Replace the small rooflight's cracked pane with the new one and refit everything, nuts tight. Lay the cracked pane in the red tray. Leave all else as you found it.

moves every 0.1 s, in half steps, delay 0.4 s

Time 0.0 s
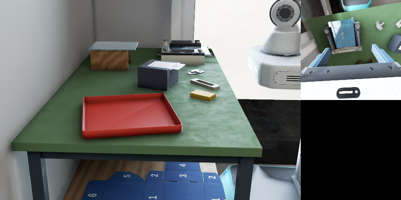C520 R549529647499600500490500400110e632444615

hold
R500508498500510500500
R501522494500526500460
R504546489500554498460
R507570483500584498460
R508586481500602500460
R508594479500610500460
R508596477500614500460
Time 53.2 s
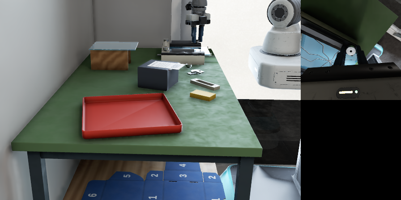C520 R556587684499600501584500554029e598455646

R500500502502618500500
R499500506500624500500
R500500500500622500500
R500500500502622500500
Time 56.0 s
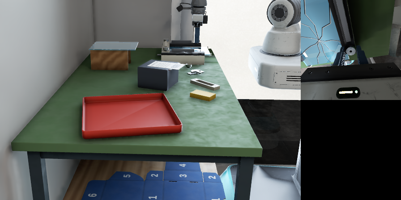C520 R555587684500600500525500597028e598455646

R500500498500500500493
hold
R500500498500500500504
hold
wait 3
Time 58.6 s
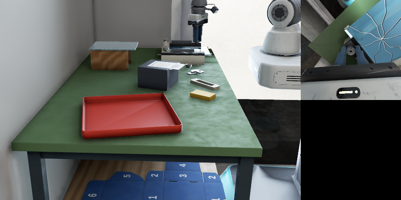C520 R556587683500600500452500413024e598455646

R498500500498378502500
R498500500498378500500
R498500498498378500500
R498500498498378500500
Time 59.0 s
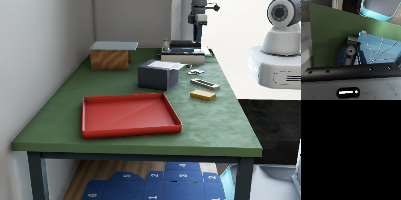C520 R556587684500600501537501407024e598455646

R498500498498378500500
R498500498498378500500
R498500498498388500510
R500500498498428498505
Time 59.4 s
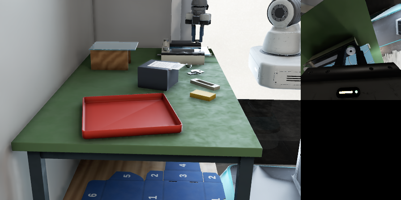C520 R556587684500600501596501470024e598455646

R500500498498472498500
hold
R500500500500508500500
R500500500500550500500
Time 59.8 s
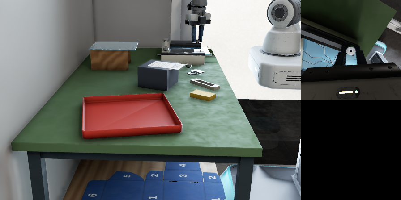C520 R556587684499600501590500544024e598455646

R500500500500594500500
R499500504500618500500
R499500508502624500500
R500500500500622498500
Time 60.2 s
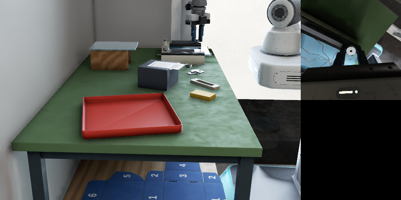C520 R556587683500600500585500553029e598455646

R498498498500622500500
R498500502500622500500
R500500502502622498500
R502498500500622498500
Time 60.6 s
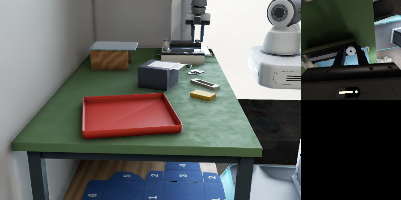C520 R556587683500600500595500469028e598455646

R500500500500622500500
R500500500500622500500
R500500498500622500500
R500500500500622500500
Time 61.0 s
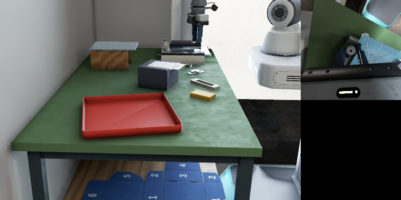C520 R555587683500600500536500407029e598455646

R500500500500622498500
R500500500500622498500
R500500500502622500500
R502500500502622500500
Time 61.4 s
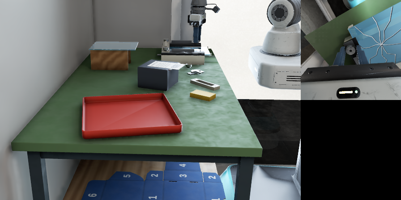C520 R555587683500600500450500413029e598455646

R500500510502622500500
R499500504500622500500
R498498498500622500500
R498498502502622500500
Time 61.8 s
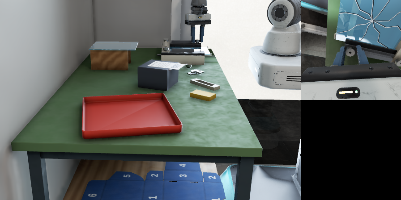C520 R556587682500600500401500483029e598455646

R500500502502622498500
R500500498500622498500
R500500500500622500500
R502500502502622500500
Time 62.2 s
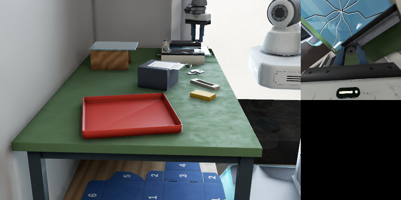C520 R555587683500600500425500566029e598455646

R500500500502614500489
R500500498500572500500
R500500500500528500500
hold
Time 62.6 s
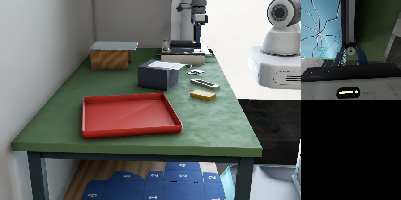C520 R555587684500600500503500600029e597455646

hold
R500500498500500500493
R500500498500500500504
hold
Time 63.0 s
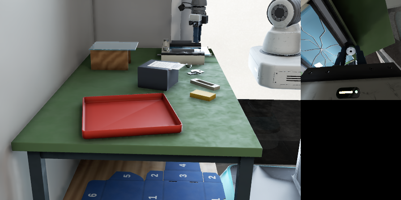C520 R555587684500600500545500589023e598455646

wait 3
R500500498500450500500
R500500498500400500500
R500500500500380500500
R500500500498378500500
R500500500498378500500
R500500500498378500500
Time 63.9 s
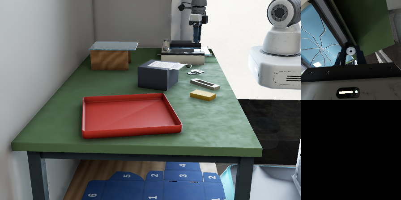C520 R555587684500600500534500594023e598455646

R500500500498378500500
R500500500498378500500
R500500502498380500500
R500500502498380500500
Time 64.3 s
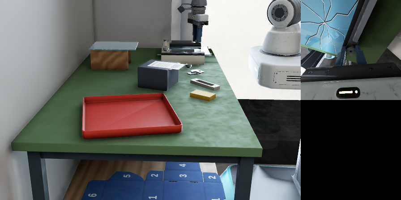C520 R555587683500600500459500591023e598455646

R500500502498378500500
R500500502500378500500
R498500502500378500500
R498500502498378500500
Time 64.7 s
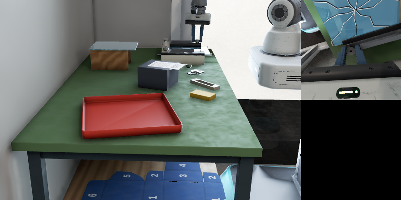C520 R556587683500600500401500515023e598455646

R498500502498378500500
R498500502500378502500
R498500500498378502500
R498500500498378500500
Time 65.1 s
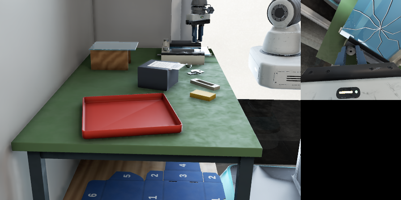C520 R556587683500600500426500433023e598455646

R498500500498378500500
R498500500498378500500
R498500500498378500500
R498500498498378500500
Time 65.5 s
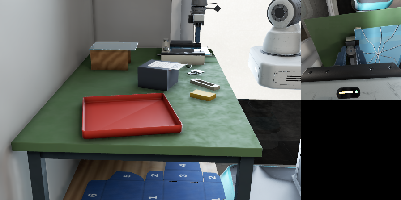C520 R556587683500600501505501400023e598455646

R498500498498378500500
R498500498498378500500
R498500498498378500500
R498500498498386498510
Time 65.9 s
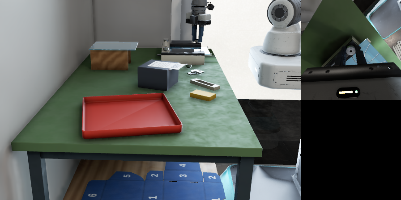C520 R556587684500600501581501441023e598455646

R500500498498428498505
R500500498498472500500
hold
R500500500500508500500
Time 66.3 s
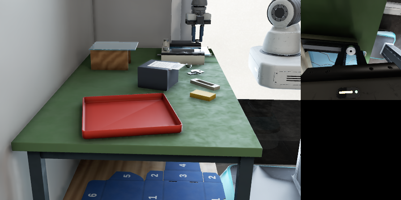C520 R556587684499600501597501525023e598455646

R500500500500550500500
R500498500500594500500
R499498504502618500500
R499500506502624498500
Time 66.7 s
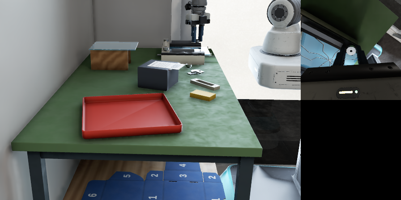C520 R556587683500600500584500555028e598455646

R500500500500622498500
R500500500500622500500
R500500502500622500500
R500500500500622500500
